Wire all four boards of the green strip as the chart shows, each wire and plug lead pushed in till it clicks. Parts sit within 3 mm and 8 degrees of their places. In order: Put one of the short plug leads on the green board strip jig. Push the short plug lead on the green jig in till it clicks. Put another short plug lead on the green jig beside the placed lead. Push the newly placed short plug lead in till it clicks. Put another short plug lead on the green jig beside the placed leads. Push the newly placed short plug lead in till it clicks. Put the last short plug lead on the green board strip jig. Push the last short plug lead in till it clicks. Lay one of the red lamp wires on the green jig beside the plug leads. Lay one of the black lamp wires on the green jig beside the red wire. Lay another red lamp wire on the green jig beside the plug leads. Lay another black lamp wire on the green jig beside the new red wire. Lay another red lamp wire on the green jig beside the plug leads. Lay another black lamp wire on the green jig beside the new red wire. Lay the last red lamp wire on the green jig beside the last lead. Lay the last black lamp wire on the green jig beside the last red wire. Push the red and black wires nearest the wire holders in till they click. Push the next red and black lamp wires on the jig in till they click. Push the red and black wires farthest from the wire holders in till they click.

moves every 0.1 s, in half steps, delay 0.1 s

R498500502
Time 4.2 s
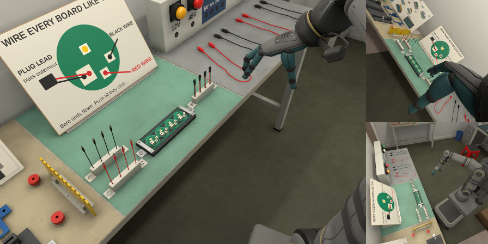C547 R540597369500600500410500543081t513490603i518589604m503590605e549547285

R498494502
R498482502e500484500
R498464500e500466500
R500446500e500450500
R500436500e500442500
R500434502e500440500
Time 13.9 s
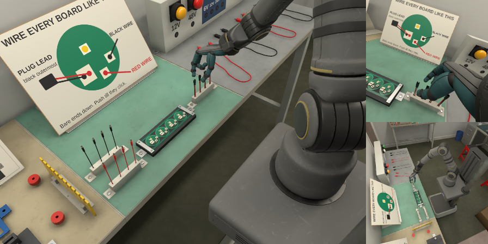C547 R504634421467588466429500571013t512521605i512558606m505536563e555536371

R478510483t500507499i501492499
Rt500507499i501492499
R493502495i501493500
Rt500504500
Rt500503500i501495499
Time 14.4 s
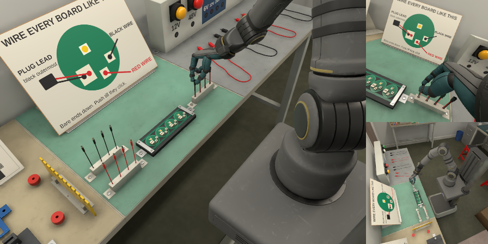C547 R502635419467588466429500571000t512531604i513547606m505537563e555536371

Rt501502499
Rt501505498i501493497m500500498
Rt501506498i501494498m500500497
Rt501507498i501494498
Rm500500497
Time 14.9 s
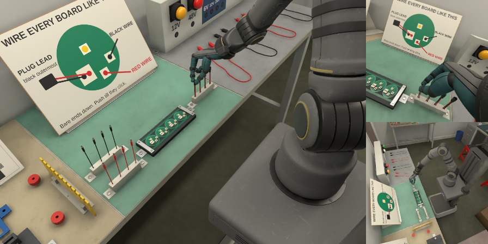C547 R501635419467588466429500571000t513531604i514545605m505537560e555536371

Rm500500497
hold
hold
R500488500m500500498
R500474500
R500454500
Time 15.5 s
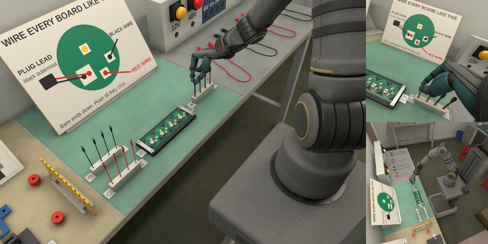C547 R501635419467588466429500571000t513531604i514545606m505537556e555536371

R498442500
R489440490
R483448481
R485466482
R490482488
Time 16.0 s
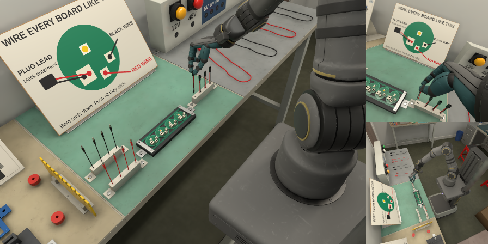C547 R500625417467588466429500571000t513531604i514545606m505537556e554531364

hold
R498498500
hold
hold
R490500484
R479500467500500502500
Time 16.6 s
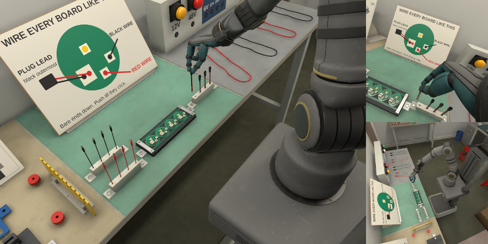C547 R499623416467588466429500571000t513531604i514545606m505537556e554530361

R459500437502500502500
R444498415
R432498397504502503500
R426498386
R423500379502502502500
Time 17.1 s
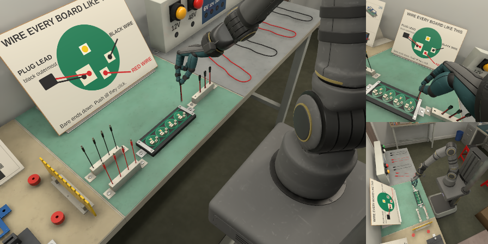C547 R490623403465588468430498571000t513531604i514545606m505537556e552528355

R423502379502502502500
R426508384502502502500
R433514393
R444522415
R458526439
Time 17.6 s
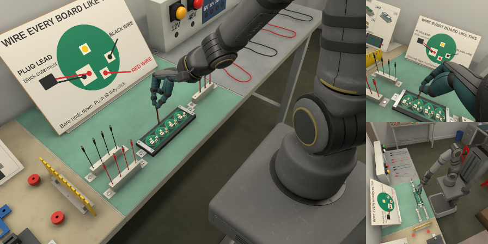C547 R475624381464588470431496572000t513531604i514545606m505537556e550525345

R475520466
hold
hold
R498502498
hold
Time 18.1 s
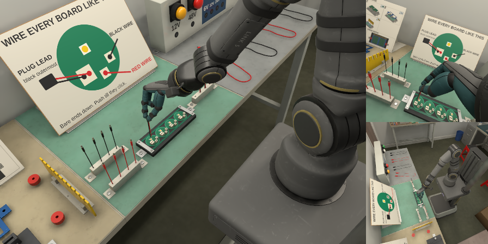C547 R471627375464588469431496572000t513531604i514545606m505537556e547526346

hold
hold
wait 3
R502506502
R502514502
R502520502
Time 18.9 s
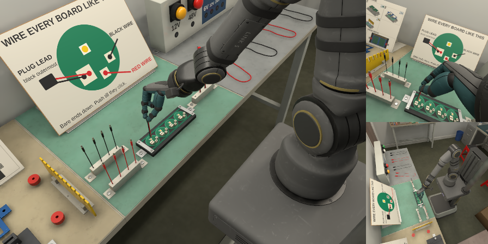C547 R471628375464588469431496572000t513531604i514545606m505537556e547526346

R500520502
R500518500
R500514500
hold
hold
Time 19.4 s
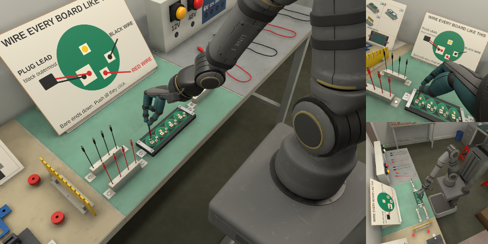C547 R471631375464588469431496572000t513531604i514545606m505537556e545527350

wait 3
R500500502
hold
hold
R500502502
R500504500
hold
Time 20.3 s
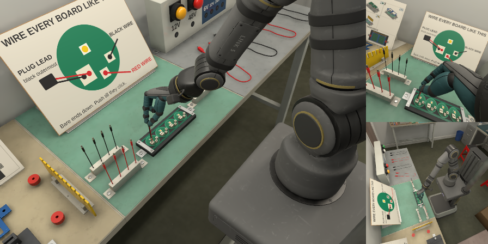C547 R471632375464588469431496572000t513531604i514545606m505537556e545527350

hold
hold
R500500502
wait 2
Rt500503499i500497499
Rt499500500i500499500
Rt500499500i500501500
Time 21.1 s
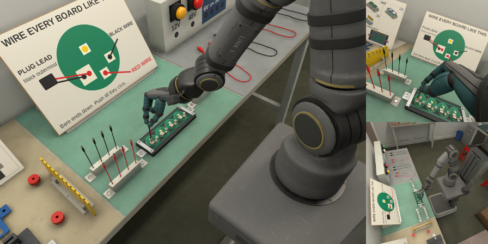C547 R471632375464588469431496572000t513531604i514545606m505537556e544527351

Rt500498500i500502500
Rt501498500
Rt501497500i500503500
Rt500496500i499505500m500500501
Rt500498500i499505500m500500504
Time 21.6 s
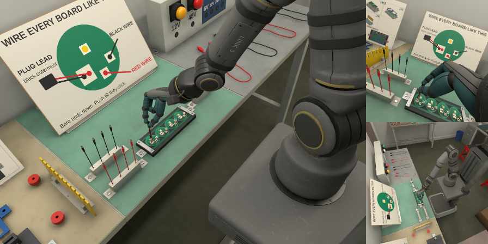C547 R471632375464588469431496572001t513529604i514547606m505537556e544527351

hold
Rm500500504
hold
R500496502m500500502
R502490500m500500502
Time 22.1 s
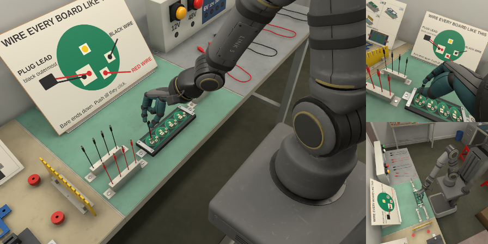C547 R471632375464588469431496572005t513526604i513552606m506537561e544527351

R502484498
R507482493
R512484486
R514488486
R512494488
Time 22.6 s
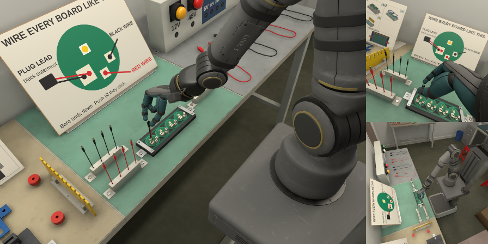C547 R472630374464588469431496572005t513526604i513552606m506536562e546526348

R507500493
R502506498
R500510500
R498514502
R497518504
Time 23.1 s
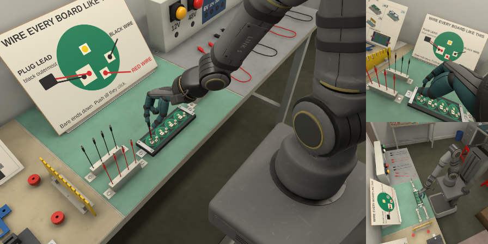C547 R473630372463588470431496572005t513526604i513551605m506536562e547526346

R497522504
R497522504i499504501
R500520502i499507501
Ri498509502
Ri497511503
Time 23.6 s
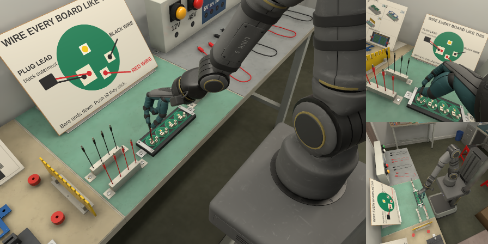C547 R473631373462588470431495572002t513526604i515545603m506536562e546526348

Ri497512504
Ri497514504
Ri496515504
R502508502t500495500i496522503
R505492505i496524503
R508484511500492498500t500495500i496524502
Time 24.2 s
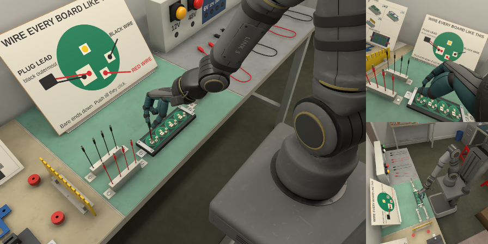C547 R473630373462588470431495572004t513526604i514549604m506537562e546526348

R511476524504478501500i496522501
R514476530508460503500i500498500
R519484535510442503500i502488500
R521494535512430504500i502487500e509516564
R523498538513424506500
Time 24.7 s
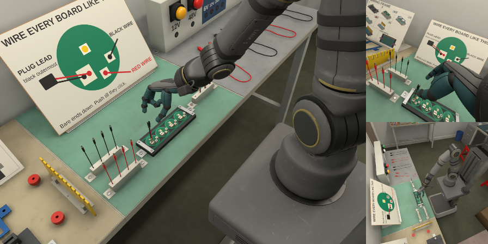C547 R475627376467588467420492559018t513521604i511566606m506537562e548526348

R523500538513422506500i501496499
R523500538513422506500
R521502535514422504500
R523502538514422500500
R523502538515420496500
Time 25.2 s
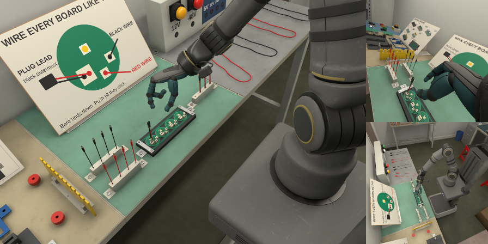C547 R479627383481591462402485512013t513521604i513557605m506536562e548531362

R523502538515422494500
R521502537517422492500
R521502537517422492500
R519500537517422492500
R519500537515422492500
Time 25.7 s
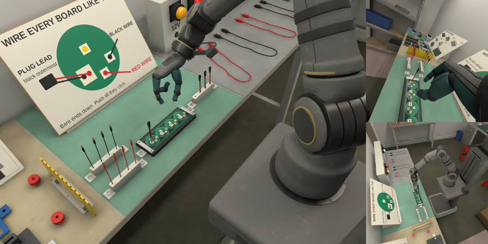C547 R484627390503595467409489460013t513521604i513557605m506536562e544538372

R521500537514422490500
R519500535512422488500
R519500535510422485500
R519500535508422485500
R521500535508422485500
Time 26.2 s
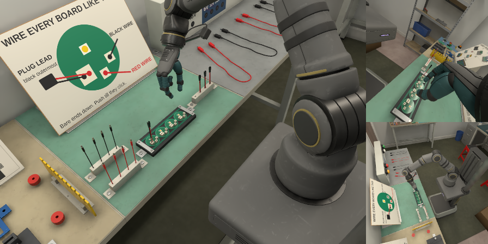C547 R488627397522596483441499419013t513521604i513557605m506536562e537546378

R521500535509422483500
R521500533509422483500
R519500533506422485500
R520500531504422484500
R520500531500422484500
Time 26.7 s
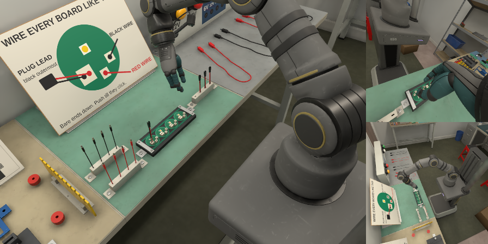C547 R492627405535593503490507401013t513521604i513557605m506536562e528554380

R520500531498422484500
R520500531496422483500
R522502531496422483500
R522504531496422483500
R522510531498432486500
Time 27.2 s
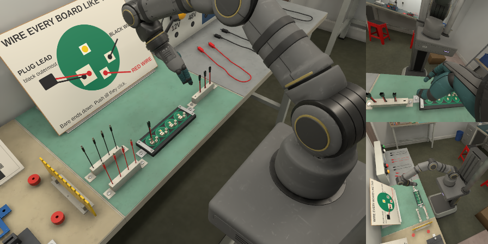C547 R497627411538590522541505409013t513521604i513557605m506536562e522558378

R523520536499450490500
R523530536499470494500
R521538533
R516536527
hold
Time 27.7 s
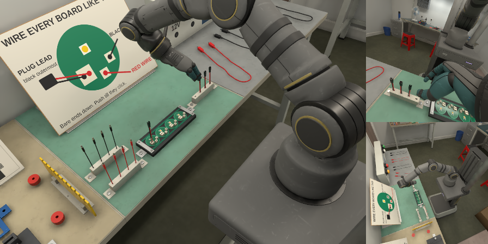C547 R501631418535588532568500427013t513521604i513557605m506536562e521559378

hold
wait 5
R502500500
hold
hold
hold
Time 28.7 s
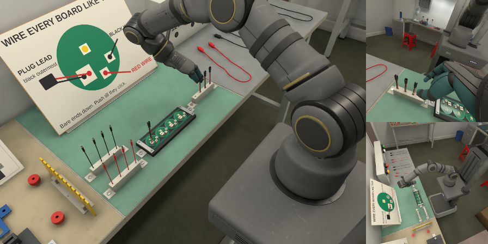C547 R502634420535588533568500427013t513521604i513557605m506536562e521560379

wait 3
R510504514t500504500i500496500
R519506525
R521506525t500504500
R513504518t500504500i500496500
Rt500504500i500496500
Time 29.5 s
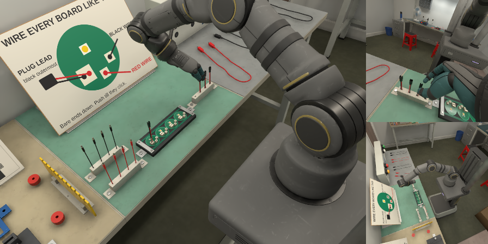C547 R504635423535588533568500427008t513525604i513554605m506536562e521561380

Rt500504500i500496500
Rt499504500i500496500
Rt499504500i500496500
Rt500504500i501496500
Rt500505500i500495500
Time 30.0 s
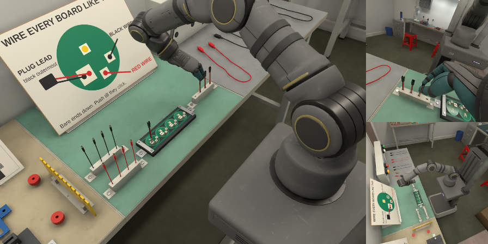C547 R505635424535588533568500427000t512530604i513548605m506537562e521561380

Rt500505500i500495500
Rt500503499i500497499
Rt501505497i501494497m500500498
Ri501494497m500500497
Rt501511497i501492497
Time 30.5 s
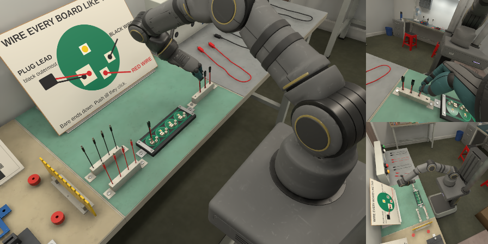C547 R505635424535588533568500427000t512531605i514544606m506537561e521561380

Ri501494498m500500497
Rt501511498m500500497
hold
hold
R502488500t501511497m500500498
R500476502
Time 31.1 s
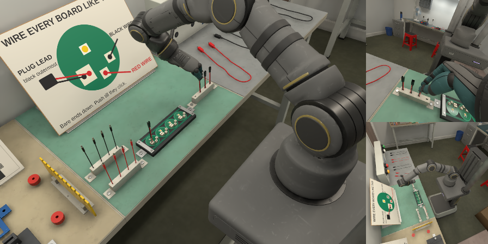C547 R505635424535588533568500427000t512531605i514543605m506537557e521561380

R500454502
R498442500
R491440491
R487448482
R487466482
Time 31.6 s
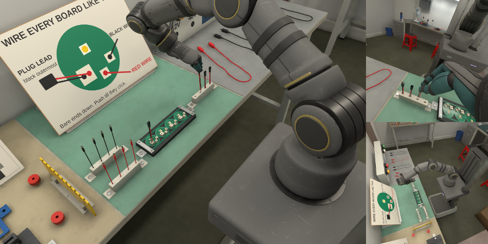C547 R504628423535588533568500427000t512531606i514543605m506537555e523558379

hold
hold
hold
R500498500
hold
R498498498500502500500t502512496i501495498m500501499
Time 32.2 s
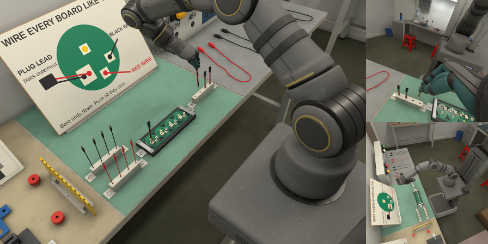C547 R502623421535588533568500427000t512531606i514543605m506537555e522556377

R493500493501522504500
R488500486505544509500
R485500480506562513500
R483498477506570515500
R483498475506574515500
R483498475506576517500
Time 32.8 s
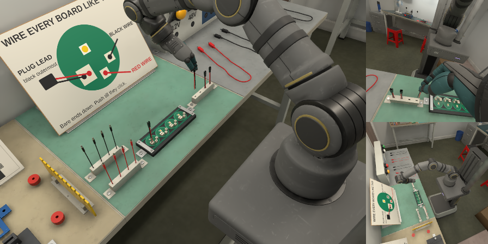C547 R500624418538589525547505412000t512531605i514543606m506538554e523557379

R483498475506576517500
R482498473504576517500
R482498473500578514500
R483496475496578514500
R483498475494578513500
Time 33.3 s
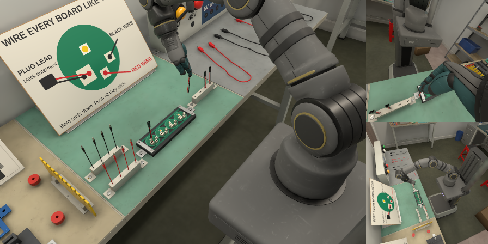C547 R497623413538592510498511401000t512531605i514543606m506538554e528555381

R485498476494576513500
R485498476494576513500
R485498476494578513500
R485498476492578513500
R486498474492578513500
